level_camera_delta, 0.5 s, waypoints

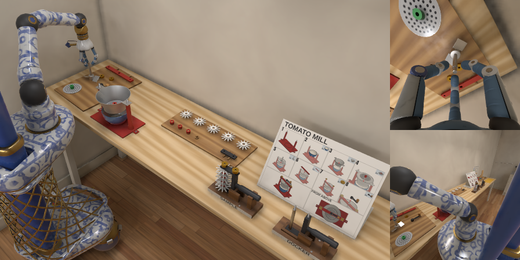R -612 1065 1927, 2 100 -1, 41 1 91, 28, tips 0 -22 147, 20 11 147, -20 11 147. Base. Camera 1987, 0 63 78, 100 0 0

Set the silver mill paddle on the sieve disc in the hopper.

R500525500500500500472t500513498i487493497m512493498 B500500500
